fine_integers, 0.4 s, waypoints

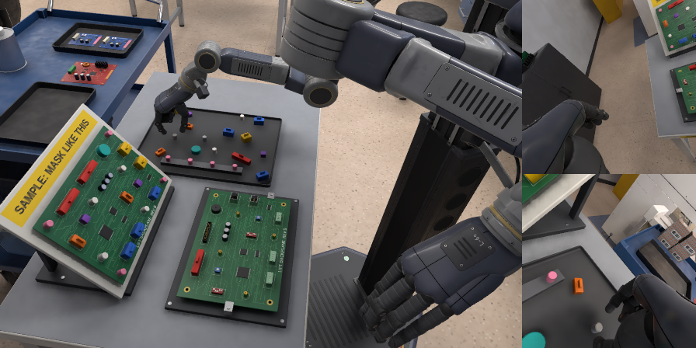R 511 -372 39, 0 0 -100, 99 -13 0, 21, tips 14 22 125, 16 72 126, 7 44 74, -10 41 66, -21 40 59. L 328 381 308, 0 0 -100, -100 0 0, 96, tips 15 12 123, 21 -106 124, 4 -106 125, -13 -107 122, -28 -104 102. Base. Camera 596 540 751, -26 -66 -70, -94 33 4
51055,-37189,3876,-23625,-20683,31,2079,1448,2202,12482,1557,7162,12556,653,4400,7449,-964,4057,6602,-2109,3954,5935,32819,38150,30774,22210,-22209,-44,9600,1506,1200,12308,2109,-10567,12423,401,-10621,12529,-1253,-10690,12154,-2814,-10438,10221,0,0,0

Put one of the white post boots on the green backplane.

51053,-37182,2608,-23621,-20684,27,310,1448,3602,12482,1557,5962,12556,649,4399,7457,-970,4070,6539,-2132,3954,5890,32820,38158,30769,22212,-22211,-47,9600,1506,1200,12308,2109,-10567,12423,401,-10621,12530,-1253,-10690,12154,-2814,-10438,10221,1,3,0
